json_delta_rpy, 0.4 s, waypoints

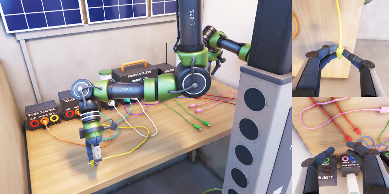R 419 -235 132, 17 0 -99, 0 100 0, 29, tips 0 -24 145, 12 23 146, -12 23 147. L 163 499 58, 0 7 -100, -100 5 0, 10, tips 0 12 143, 12 -15 146, -12 -14 147. Base. Camera -448 605 584, 80 -40 -45, -47 -88 -4

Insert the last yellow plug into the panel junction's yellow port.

{"right": {"position": {"x": 0.3, "y": 0.2, "z": -0.1}, "thumb": {"thumb_x": 0.0, "thumb_y": -0.1, "thumb_z": 0.0}, "index": {"index_x": 0.0, "index_y": 0.1, "index_z": -0.1}, "middle": {"middle_x": 0.0, "middle_y": -0.3, "middle_z": -0.1}}, "left": {"position": {"x": 155.4, "y": 39.1, "z": 17.7}, "rotation": {"roll": -0.3, "pitch": -1.8, "yaw": -23.9}, "grip": 0.00, "thumb": {"thumb_x": 0.0, "thumb_y": -36.0, "thumb_z": -24.0}, "index": {"index_x": 0.0, "index_y": 35.0, "index_z": -20.0}, "middle": {"middle_x": 0.0, "middle_y": 36.0, "middle_z": -21.0}}, "base": {"forward": 0.1, "left": 0.0, "turn_left": 0.0}}
